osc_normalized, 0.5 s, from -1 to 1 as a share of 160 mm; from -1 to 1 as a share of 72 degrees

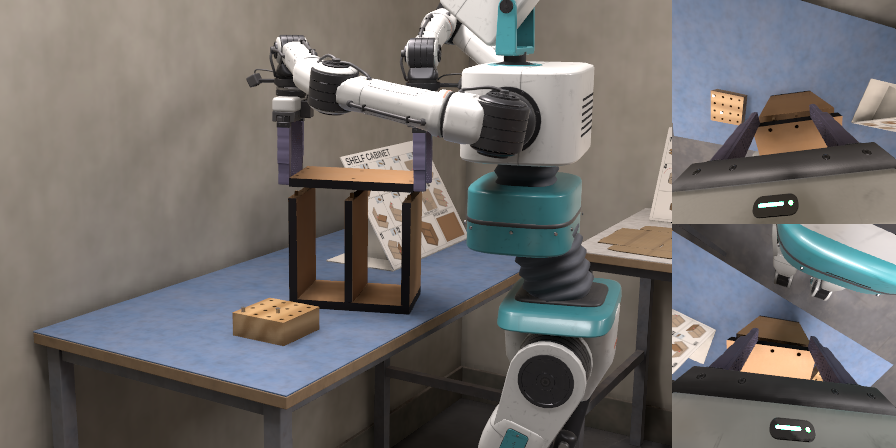R 264 -72 268, -2 -1 -100, -15 99 -1, 94. L 539 -29 272, 2 0 -100, 15 -99 0, 94. Base. Camera -272 1875 605, 34 -92 -21, -94 -35 0

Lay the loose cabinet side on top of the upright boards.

[0.004, -0.003, -0.040, 0.000, 0.000, 0.000, -0.47, -0.003, 0.003, -0.036, 0.002, -0.001, -0.001, -0.47, 0.000, 0.000, 0.000]
